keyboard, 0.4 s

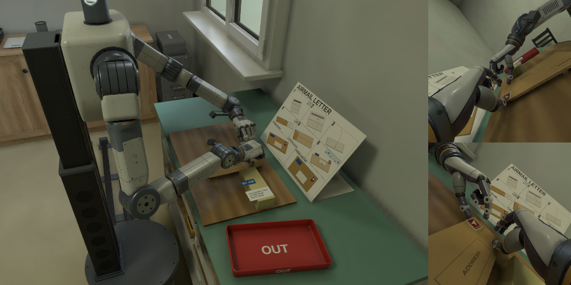R 179 804 981, 39 87 32, 67 -50 55, 20, tips 15 29 124, 24 64 126, 7 64 126, -10 40 66, -21 39 59. L 147 801 1059, 23 74 -63, -25 67 70, 18, tips 15 -29 124, 21 -81 125, 7 -44 74, -10 -40 66, -23 -38 59. Base. Camera 854, 1 60 80, 100 -2 0

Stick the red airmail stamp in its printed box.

R> z8 L> d1 s2 x1
